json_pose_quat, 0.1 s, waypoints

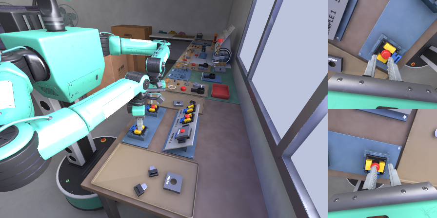R 485 -112 87, -1 0 -100, 38 -92 0, 27. L 474 105 83, 0 -1 -100, -91 -41 0, 26. Base. Camera 720 -558 521, -23 79 -57, 96 29 3
{"right": {"position": [0.485, -0.112, 0.087], "rotation": [0.002, 0.981, 0.194, -0.004], "gripper": 0.027}, "left": {"position": [0.474, 0.105, 0.083], "rotation": [0.004, 0.841, -0.541, 0.001], "gripper": 0.026}, "base": [0.000, 0.000, 0.000]}

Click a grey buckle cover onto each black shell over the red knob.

{"right": {"position": [0.502, -0.132, 0.090], "rotation": [0.002, 0.978, 0.207, -0.003]}, "left": {"position": [0.484, 0.117, 0.087], "rotation": [0.004, 0.840, -0.543, 0.001]}, "base": [0.000, 0.000, 0.001]}
